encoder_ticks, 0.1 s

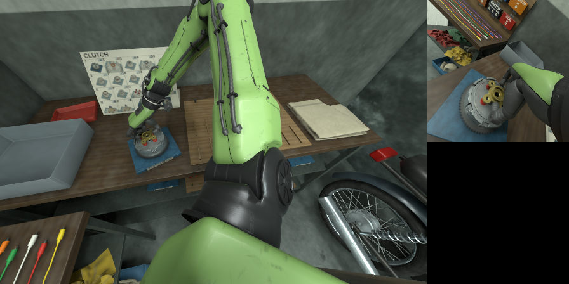R joints -37 127 106 22 90, 482 -305 90, 3 3 -100, 62 78 4, 29, tips 16 16 107, 16 78 108, 6 43 74, -10 41 66. Torso joints 637. Base. Head -66 52. Camera 81 -69 535, 25 -56 -79, -91 -41 0
1622,3496,3254,2300,3067,29,16,16,107,16,78,108,6,43,74,-10,41,66,637,0,0,2048,1297,2641

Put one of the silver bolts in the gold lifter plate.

1623,3496,3252,2303,3068,29,17,15,107,16,77,108,6,44,74,-11,41,65,655,0,0,2048,1297,2641
